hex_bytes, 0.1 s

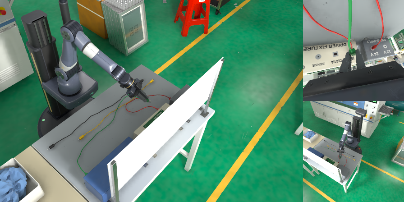R 41 1244 1074, 71 67 -23, 31 0 95, 15. Base. Camera 1345, 5 76 65, 100 -6 0

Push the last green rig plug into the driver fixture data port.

7F274D8588B380A893FFF800800800
